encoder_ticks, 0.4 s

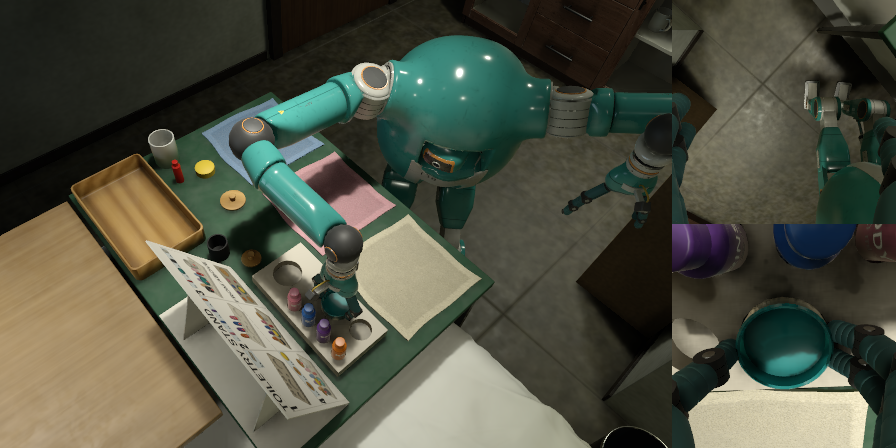R joints 109 73 -76 101 -85 85 3, 536 -238 48, 0 0 -100, -65 -76 0, 60, tips 0 -40 146, 12 38 147, -12 38 147. L joints 142 108 -80 133 -57 102 -32, 331 301 223, 0 0 -100, 0 -100 0, 126, tips 0 75 145, 12 -74 147, -12 -74 147. Torso joints 356. Base. Camera 1049 -225 1057, -58 -3 -81, -13 99 5
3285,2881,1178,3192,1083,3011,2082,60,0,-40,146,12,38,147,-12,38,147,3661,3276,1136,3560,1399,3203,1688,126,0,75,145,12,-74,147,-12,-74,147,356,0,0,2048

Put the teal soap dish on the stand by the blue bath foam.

3285,2880,1178,3191,1083,3012,2082,67,0,-44,146,12,42,147,-12,42,147,3661,3276,1136,3560,1399,3203,1688,126,0,75,145,12,-74,147,-12,-74,147,356,0,0,2048
